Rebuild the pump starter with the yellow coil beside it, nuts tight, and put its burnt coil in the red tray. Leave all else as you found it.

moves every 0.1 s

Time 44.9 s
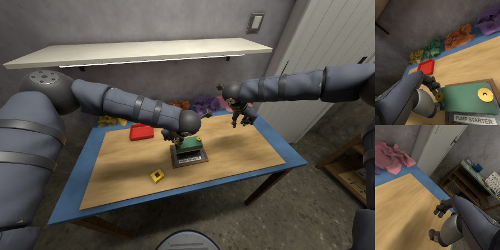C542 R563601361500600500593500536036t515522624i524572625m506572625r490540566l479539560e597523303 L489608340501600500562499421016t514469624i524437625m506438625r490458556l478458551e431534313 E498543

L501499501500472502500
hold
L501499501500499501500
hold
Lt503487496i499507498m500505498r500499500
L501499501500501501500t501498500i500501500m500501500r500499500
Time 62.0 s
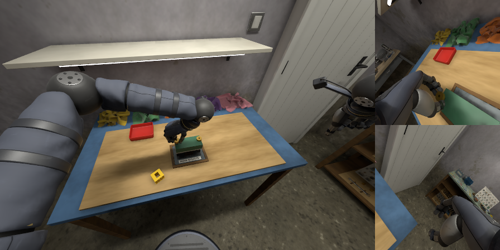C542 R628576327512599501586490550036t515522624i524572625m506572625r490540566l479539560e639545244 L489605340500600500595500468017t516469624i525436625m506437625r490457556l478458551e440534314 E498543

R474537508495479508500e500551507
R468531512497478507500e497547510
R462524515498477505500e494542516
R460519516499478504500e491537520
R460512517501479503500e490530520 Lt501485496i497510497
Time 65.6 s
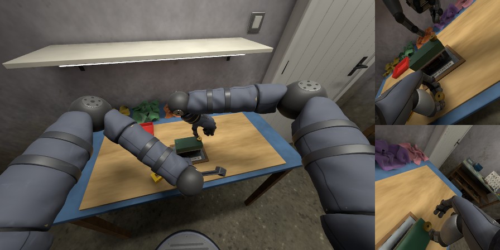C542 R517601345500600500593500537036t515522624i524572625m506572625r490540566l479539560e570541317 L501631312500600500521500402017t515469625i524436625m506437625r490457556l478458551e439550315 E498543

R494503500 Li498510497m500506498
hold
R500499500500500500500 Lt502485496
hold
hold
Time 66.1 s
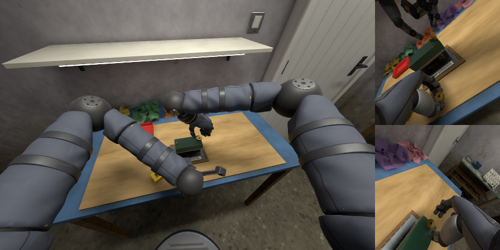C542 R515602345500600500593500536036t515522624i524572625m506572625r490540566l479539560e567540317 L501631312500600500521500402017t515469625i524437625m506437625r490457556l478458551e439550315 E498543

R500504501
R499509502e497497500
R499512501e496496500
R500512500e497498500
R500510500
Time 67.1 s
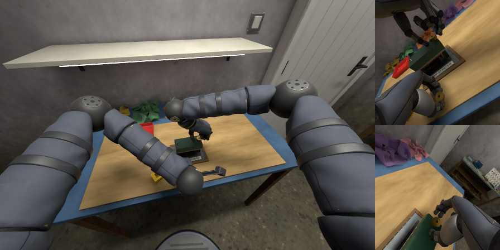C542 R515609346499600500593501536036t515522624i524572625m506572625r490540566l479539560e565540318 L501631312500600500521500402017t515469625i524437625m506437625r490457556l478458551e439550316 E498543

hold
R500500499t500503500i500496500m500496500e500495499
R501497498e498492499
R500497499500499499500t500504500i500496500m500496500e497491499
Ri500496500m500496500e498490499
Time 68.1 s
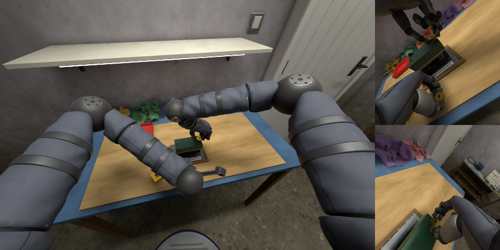C542 R515608345500600500592500540020t515528624i524563626m506563625r490540566l479539560e565537317 L501631312500600500521500402017t515469625i524437625m506437625r490457556l478458551e439550315 E498543

R499500500500484500500i500498499m500498499e509491497
R500500500500476500500t501510497i499494498m500494498r500500498l500500498
R500500500500469500500t501517495i498489497m500490496r500500497
R500499500500460500500t501519494m500490496r500500497l500500497
R500499499501457500500t501519494i498489497m500489496r500500497
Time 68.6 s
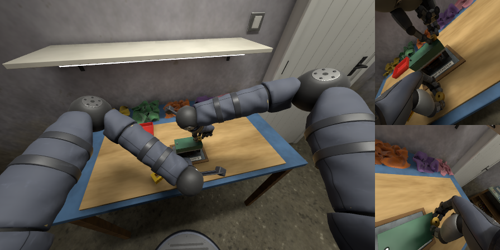C542 R515608345500600500556500583017t516530624i523562625m506562625r490540563l479539557e574533315 L501631312500600500521500402017t515469625i524437625m506437625r490457556l478458551e439550315 E498543

R500499499501472500500m500490496r500500497l501501498
R500499499500490500500r500500497l501501498
Rr500500497l500501498
hold
R500499500500498501500t500519494r500501497l500500498 Lt501488497i498508498m500504499
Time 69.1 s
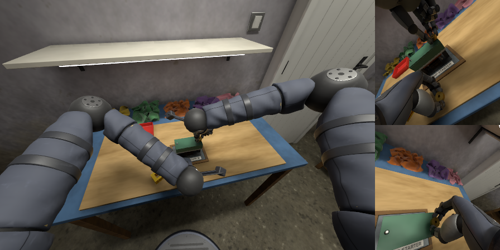C542 R515608345500600500541500591017t516530624i524562625m506562625r490540559l479540554e580533313 L501631312500600500521500402017t515469625i524437625m506437625r490457556l478458551e439550315 E498543

R500499500500485501500 Lt500496499i499503499m500501499
R500499499500471500500l500501498 Lt500501500i500499500m500499500
R501499499500459500500 Lt500502500i500498500m500498500
R501500499500452500500i499490497r499501499e541501481 L500499500t500503500i500497500m500497500
R501500499500449500500 L500493500500501500500t500504500i500496500m500496500
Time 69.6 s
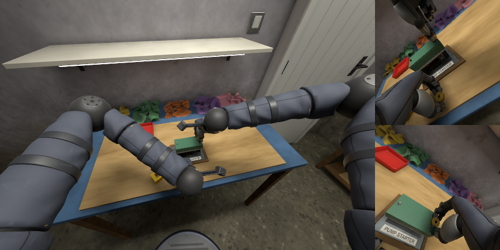C542 R515608345500600500475500597017t516530624i524562625m506562625r490541556l478541552e595533307 L501630312500600500521500402024t515472625i524433626m506434625r490457556l478458551e439550315 E498543

R501500499500450500500e528495482 L499484500t500511500i500489500m500489500r500501502l501502502
R501500499500457500500t500519494r500502499 L497477501500503500500t500518500i500482500m500482500r500502506l500501503
R500500499500466501500e508492492 L495473503500505500500t500520500i500481500m500480500r500501504l501502506
R500500499500470501500 L493472503500506500500r500501503l500501503
R500499500500471500500e507509498 L492471504500508500500r500500502
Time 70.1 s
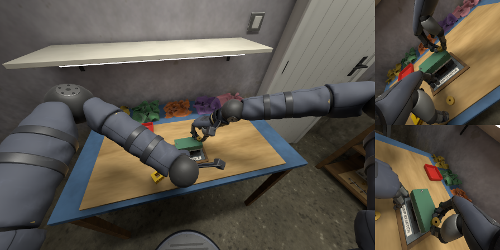C542 R515608345500600500418500558017t515530624i524561626m506563625r490543556l478541551e603530301 L498618313500600500513500401068t515495625i524411626m506411625r490459561l478460556e432541314 E498543

R500500500500471500500e509525501 L490470506500510500500l500500502
R501500500500470500500 L487470507500512500500r500500502
R500500500500469500500 L486471507500513500500r500500502
R500500500500464500500 L485472508500514500500r500500502l500500502
R500500500500458500500 L484473508500515500500r500500502e460484478
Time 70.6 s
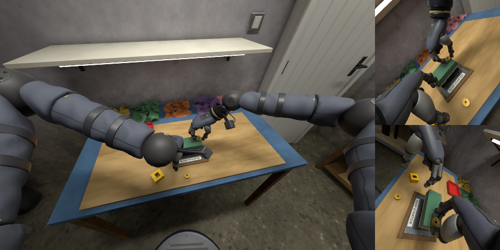C542 R515608345500600500400500501017t515530624i525561626m506563625r490543556l478541551e604545304 L491602317500600500489500401071t515496625i524411626m506411625r490459564l478461559e414530307 E498543

R500500500500453500500 L479481512500520499500e451491471
R500500499501449500500 L470494516499528500500r500501501l501500501
R499500499501450500500 L464504518499532500500
R499500499500454499500e460503518 L465507518500532500500e452510460
R500499499500456499500 L469507517501530500500e466505466
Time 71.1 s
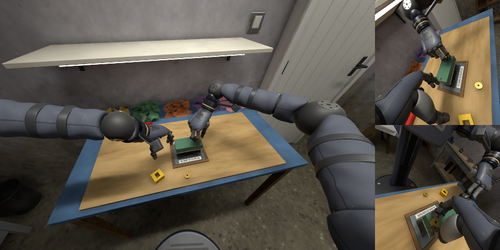C542 R515608345499600500436500423017t515530624i524561625m506562625r490543556l478541551e588552313 L475600326499600499441499419071t515496625i524411626m506411625r490460566l479461560e387531288 E498543

R500499499501453500500 L477504513501524499500e478504476
R500500499501453500500 L484503508500516499500
R500499499500469499500 L492502504500508500500
R500499499500488499500
hold
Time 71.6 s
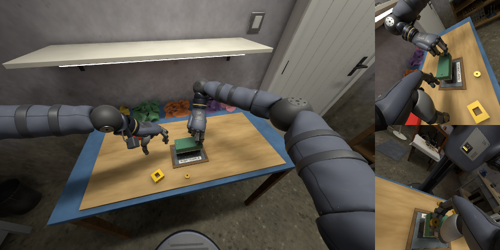C542 R515608345499600499484499401017t516530624i524561625m506562625r490543556l478541551e572553317 L469602329500600499426500433071t515496625i524411626m506411625r490460566l479461560e380533281 E498543

hold
hold
Rt501521493
Rt500511497i499496498m500495498
R500499499501501499500t499500500i500499500m500499500
R500500499501511499500t500499500i500501500m500501500
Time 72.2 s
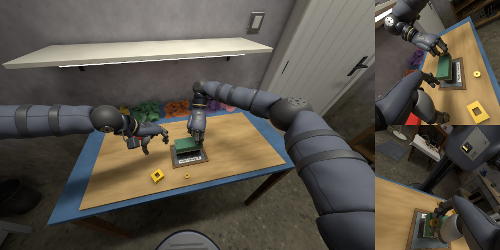C542 R515608345499600500482500402019t516528625i525561626m507562625r490543556l478541551e572553318 L469602329500600500426500433071t515496625i524411626m506411625r490460566l479461560e380533281 E498543

R500500500501529499500t500498500i500503500m500503500e525499495
R500500500500546500500t500497500i500504500m500504500
R501500500500555500500t500496500i500507500m500505500r500499502l500499502e550497484 Le501500500
R502501500500559501500t500497500i499505500m500504500r500496503l500499504
R501500500500561501500t500500499r500499505l500499503e550488476
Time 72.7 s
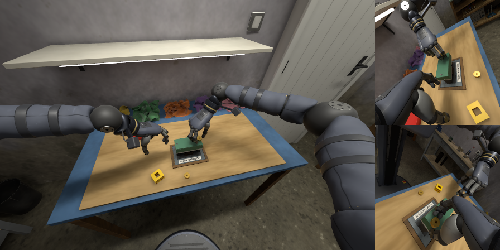C542 R515608345500600500411500454030t515523625i524569625m507568625r490540558l478540554e592552311 L469602329500600499426500433071t515496625i524411626m506411625r490460566l479461560e380533281 E498543

R500499500500556501500t500501500r500499503l501499505
R500499499500547501500r500501505
R500499500500541501500l501499503e517470485
R500499500501538500500r500501503l500500502
R500499500500533500500r500500502 L499500500
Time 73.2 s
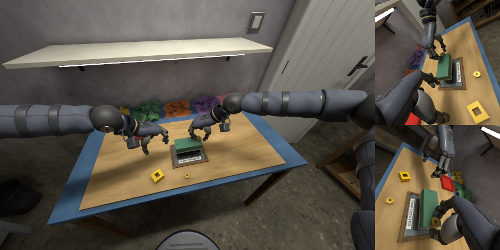C542 R515608345500600501404500528030t515524625i524569625m507569625r490541564l479539559e605538302 L469602329500600500426500433071t515496625i524411626m506411625r490460566l479461560e380533281 E498543

R499500499500529500500l500500501e497476496
R500500499500529500500r500499501e497486498
R500500500500530500500r500499501
R500500500500532500500
R500499501500535501500
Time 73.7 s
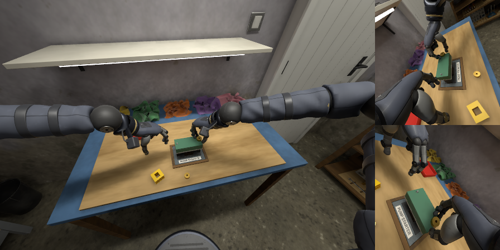C542 R515608345500600500438500578030t515524625i524569625m507569625r490540566l478539560e602531302 L469602329500600500426500433071t515496625i524411626m506411625r490460566l479461560e380533281 E498543

R499499501500537501500
R499500501500544500500e475498515
R500501500500553500500
R499500501500559500500e452497522
R499499500500561500500
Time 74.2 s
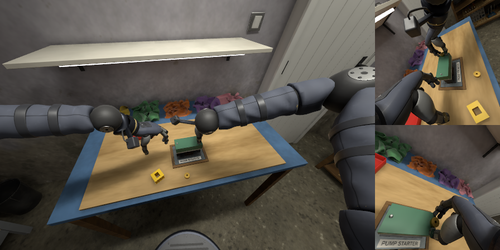C542 R515608345499600501526500597030t515524625i524569625m507569625r490540566l478539560e587531310 L469602329500600500426500433071t515496625i524411626m506411625r490460566l479461560e380533281 E498543

R500500500499561499500e447505518
R500501499499559499500
R499500499499540500500
R500500499499517500500
R501500499
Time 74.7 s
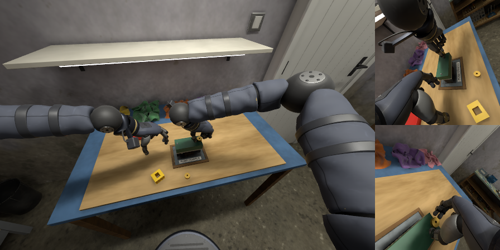C542 R515608345499600500582500557030t515524625i524569625m507569625r490540566l478539560e569535316 L469602329500600500426500433071t515496625i524411626m506411625r490460566l479461560e380533281 E498543

hold
Rt500503500i500497500m500497500
Rt500506500i500495500m500495500
R500500500500499500500i500495500m500495500
Rt500505500i500495500m500495500
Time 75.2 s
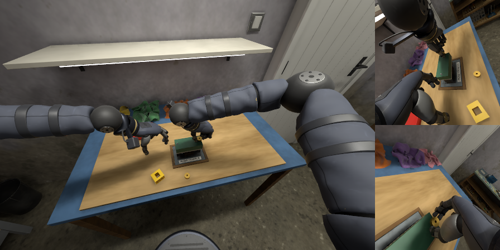C542 R515608345499600500582500558021t515529625i524565626m507564626r490540566l478539560e569535316 L469602329500600500426500433071t515496625i524411626m506411625r490460566l479461560e380533281 E498543

R500500500500499500500t500502499i500499499m500499499
R500500500500499500500t500510497i499496498m499496498r500500499l500500499
R500500500500497500500t501518494i499492497m499493496r500500497l501500497
R500500500500481500500t502522492i499490497m499490496e512493496
R501499500500461500500t502520493r500500497l501501497
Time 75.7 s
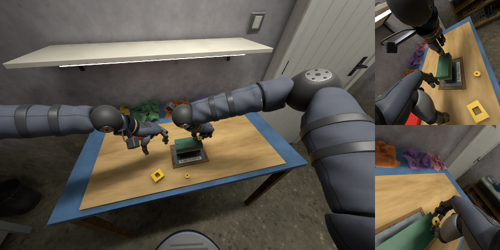C542 R515608345500600500574500567017t516531624i524563625m506563624r490540563l479539557e571534315 L469602329500600500426500433071t515496625i524411626m506411625r490460566l479461560e381533281 E498543

R501499500501448500500r500500497e541491488
R501499501501443500500t501519493r500500497l500500498
R500499501500441500500t500520493r500500497l500500498e551498480
R500499500500441500500r500500497l500500498
R500499500500447501500e539501479
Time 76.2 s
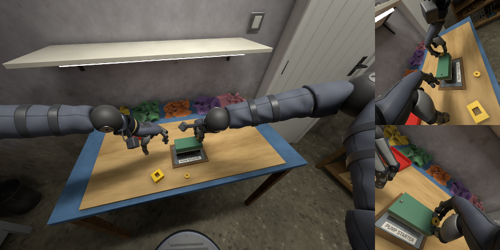C542 R515608345501600500470500595017t516531624i524563625m505563625r491540559l479540554e595532307 L469602329500600500426500433071t515496625i524411626m506411625r490460566l479461560e380533281 E498543

R500499500500456501500r500501498l500501498e524495484
R500500500500461501500e514490488
R500500500500465501500
R500499500500468500500r499501499l500501499
R499499501501470500500e508516500
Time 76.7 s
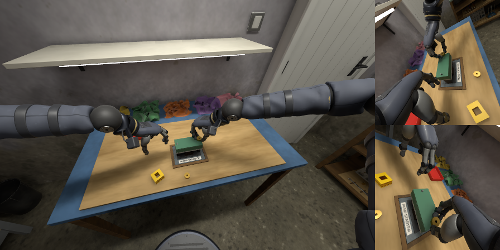C542 R515608345500600500420500560017t515531624i524563625m505563625r490541557l478541552e602529301 L469602329500600500426500433071t515496625i524411626m506411625r490460566l479461560e380533281 E498543

R499499500501471501500
R500499500500469501500r500502499
R499500500500466500500
R499499500500465500500
R499499500500460500500
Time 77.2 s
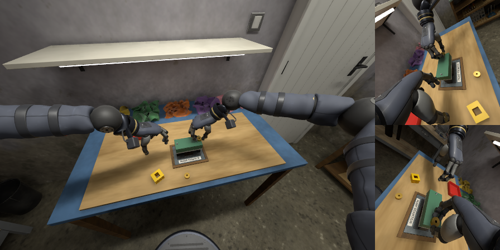C542 R515608345500600500400500499017t516531624i524562625m505562625r490543556l478542551e604544304 L469602329500600500426500433071t515496625i524411626m506411625r490460566l479461560e380533281 E498543

R499500500500451499500e472521519
R499500499501444500500
R499499499500441500500e451509524
R499499499500440499500
R499499499500440499500e444501518
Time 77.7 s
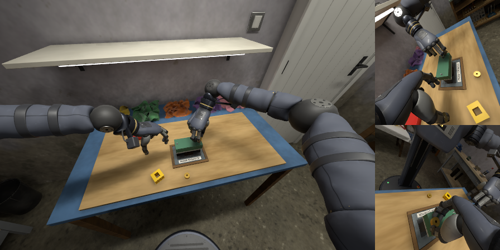C542 R515608345499600501450500413017t516531624i524562625m505562625r490543556l478542551e584552314 L469602329500600500426500433071t515496625i524411626m506411625r490460566l479461560e380533281 E498543

R499499499500449499500
R499499498500471499500
hold
hold
hold
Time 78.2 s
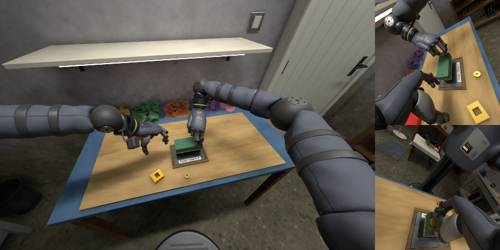C542 R515608345498600500484500401017t516531624i524562625m505562625r490543556l478542551e571552317 L469602329500600500426500433071t515496625i524411626m506411625r490460566l479461560e380533281 E498543

Rt499512496i498495498m501495498
R500499498500504498500t500502500i500499500m500499500
R500499498500520499500t500499500i500501500m500501500e515496497
R500500499501538499500t500498500i501503500m499503500
R501500499500551499500t500498499i500504500m500504500
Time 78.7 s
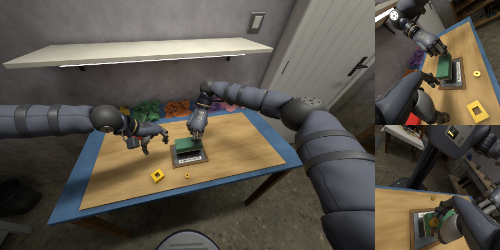C542 R515608345499600501457500410022t516527624i524564625m505563625r490543556l478542551e579551316 L469602329500600500426500433071t515496625i524411626m506411625r490460566l479461560e381533281 E498543

R502500499500557500500m500504500e553498481
R502500500500560500500t501499500i500501500
R501499500500559500500t500499500i500501500r500499502l500499501e545485476
R500500499500552501500m500501500r500498504l501498503
R499499499500544501500i499502500m501501500r500497505l500499503e521476484
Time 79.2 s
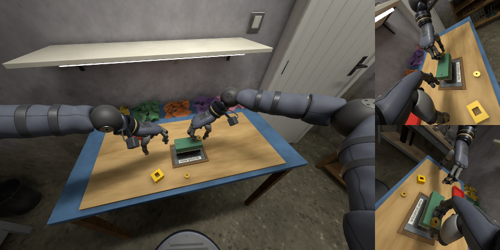C542 R515608345500600500400500500027t516525624i524567625m505568625r490541559l478540553e602546305 L469602329500600500426500433071t515496625i524411626m506411625r490460566l479461560e380533281 E498543

R499500499500539501500t499499500m501501500r500499506l501499505e510466488
R500500500501535500500
R501500500500530500500i500500501r500500504l500500503
R500500499500528500500l500500502e495479497
R500500499500528500500
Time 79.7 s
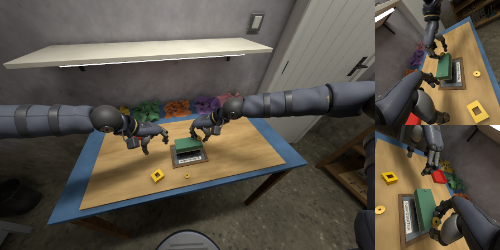C542 R515608345500600500417500556029t515525624i524569626m506568625r490540565l478540558e603531301 L469602329500600500426500433071t515496625i524411626m506411625r490460566l479461560e380533281 E498543

R500499500500530500500r500500501
R500499501500533500500l500500501
R499499501500534501500
R499500501500537501500
R499500501500547500500e471501517
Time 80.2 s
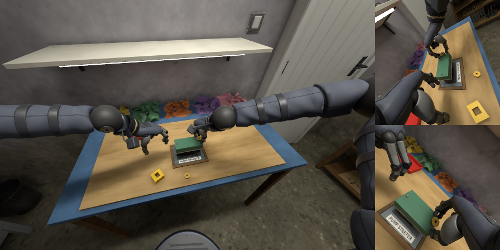C542 R515608345499600500468500595029t515525624i524568626m506568625r490540566l478540559e599530304 L469602329500600500426500433071t515496625i524411626m506411625r490460566l479461560e380533281 E498543

R499500500500556500500
R499500500500560500500e450497521
R500500500499560500500
R500500500499560499500e449506516
R500501499499555499500
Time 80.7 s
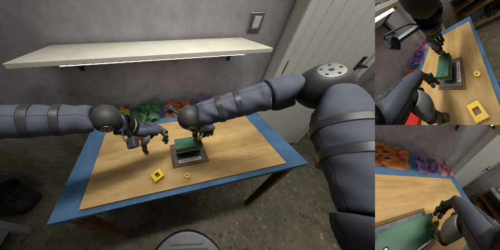C542 R515607345499600501561500579029t515525624i524568626m506568625r490540566l478540559e575530314 L469602329500600500426500433071t515496625i524411626m506411625r490460566l479461560e380533281 E498543

R499500498499534499500
hold
hold
R501500499500500500500
hold
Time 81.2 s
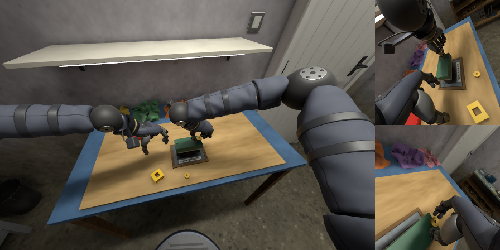C542 R515607345500600500582500557029t515525624i524568626m506568625r490540566l478540559e568533316 L469602329500600500426500433071t515496625i524411626m506411625r490460566l479461560e380533281 E498543

Rt500504501i500494500m500496501
hold
R500500500500499500500t500504500i500493499m500495500
Rt500506500i500498500m500494500
R500500500500499500500t500501500m500494500
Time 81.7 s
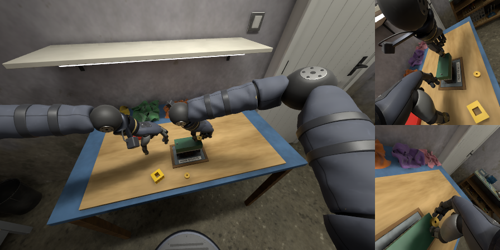C542 R515607345500600500582500558020t515528625i524564626m506563626r490540566l478540559e568533316 L469602329500600500426500433071t515496625i524411626m506411625r490460566l479461560e380533281 E498543

R500500500500499500500t500505499i499496499m500498499
R500500500500493500500t501513496i499492497m500495497r500500497l501500498
R500500500500475500500t501516495i499491497m499494496e518491495
R500500500500456500500r500500497l501500497
R500500500500445500500t501516495i498491498m500492497r500500497e544492487
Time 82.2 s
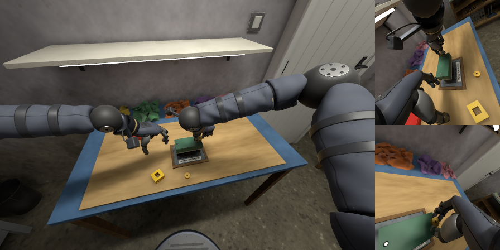C542 R515608345500600500556500583017t515530624i524562625m506562625r490540563l479540557e575530314 L469602329500600500426500433071t515496625i524411626m506411625r490460566l479461560e380533281 E498543

R500500500500442501500r500500497l500500498
R500500500500442501500t501517495i498490497r500500497l500500498e550501480
R500500500500443500500t501516495m500493497r500500497l500500498
R500500499501451500500t501518495m500492497l500501498e533502482
R500500499500459500500t502520493i498489496m500491496r500501497l500501498e520494486
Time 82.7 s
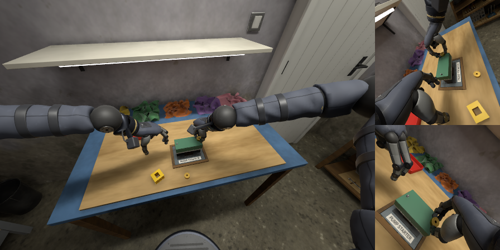C542 R515608345500600501451499587017t515530624i524562626m506562625r490540559l479540553e599530304 L469602329500600500426500433071t515496625i524411626m506411625r490460566l479461560e380533281 E498543

R500500499499463500500t502522493i498488496m499490496l500501498e509488490
R500500499499466500500i498487496l500501498
R500500500500470501500r499501499
R499500500500472501500e510520500
R499500500500472500500t501516495i498490497m501493497r500502499
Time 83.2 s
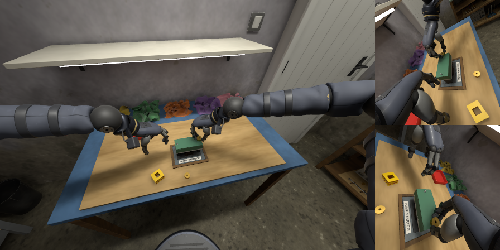C542 R515608345500600500414499550017t515530624i524561626m505561625r490542556l478542551e603530301 L469602329500600500426500433071t515496625i524411626m506411625r490460566l479461560e380533281 E498543

R500500499500469500500i498491497
R500500499500466500500t501516495
R500500499500464500500
R500500499500460500500r499500500
R500500499501451500500e471519520
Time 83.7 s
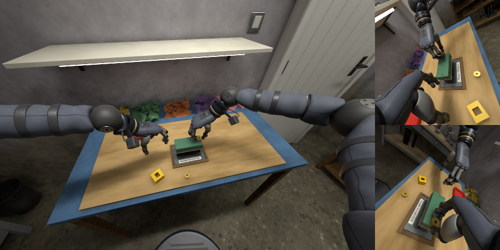C542 R515607345500600500402500480017t515530624i524562626m506562625r490543556l478542551e602547305 L469602329500600500426500433071t515496625i524411626m506411625r490460566l479461560e380533281 E498543

R500500499501443500500
R500500499501440500500t502517495e452509523
R500500499500441499500
R500500499500441499500t502519494i498490497m499491497e445501517
R500500499500451499500t502521493i498489496m499491496
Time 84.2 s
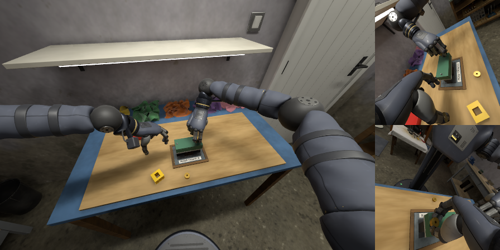C542 R515608345499600500462499407017t515530625i524562626m506561625r490543556l478542551e577552316 L469602329500600500426500433071t515496625i524411626m506411625r490460566l479461560e380533281 E498543

R500500499501474499500t502523492i498488496m500491496
hold
hold
hold
Rt500513496i499494498m500496498
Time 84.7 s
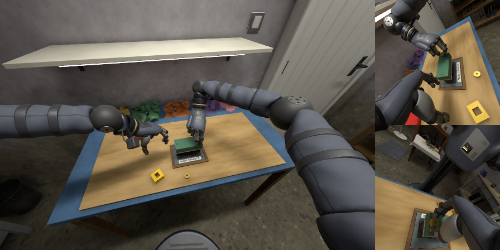C542 R515608345499600500485500401017t516529625i524561626m507561625r490543556l478542551e571551318 L469602329500600500426500433071t515496625i524411626m506411625r490460566l479461560e380533281 E498543

R501500500501504499500t500501500i500499500m500499500
R501500500501521499500t500499500i500501500m500501500
R501500500500539499500t500498500i500503500m500502500e533497492
R502500500500551500500t500497500i500504500m500504500
R502500500500557500500t500496500i500507500m500506500r500499502l500499501e553496481
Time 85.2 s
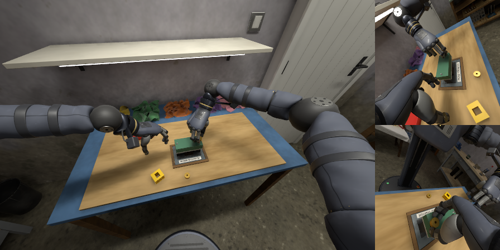C542 R515607345500600500439500420023t516526625i525564626m507564625r490543556l478542551e584551315 L469602329500600500426500433071t515496625i524411626m506411625r490460566l479461560e380533281 E498543

R501500500500560500500t500498500i499505500m500505500r500498504l500499503
R500499500501559501500r500499503e547485475
R500499500501552501500t500501500r500499506l501499505
R500499499500544501500e522475483
R500500500500539501500r500499504l500500503e510465487
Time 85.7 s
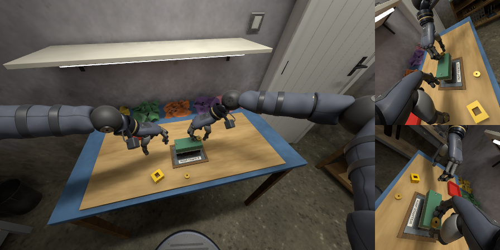C542 R515608345500600500401500514030t516524625i524569626m507569625r490540563l478540557e603543304 L469602329500600500426500433071t515496625i524411626m506411625r490460566l479461560e380533281 E498543

R500499500501535500500r500500502l500500502
R500499499500530500500r500500502
R500500499500527501500
R500500500500527500500l501500501e495486499
R500500499499530500500e500506502
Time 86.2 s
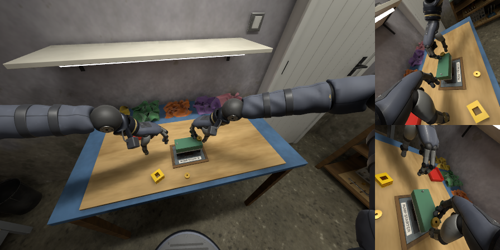C542 R515608345500600500423500564030t516525625i524569626m507569625r490540566l478540559e602527301 L469602329500600500426500433071t515496625i524411626m506411625r490460566l479461560e380533281 E498543

R500500500500535500500
R500500502501537500500
R499499502500541500500
R499500500500550500500
R499499500500558500500e456498522
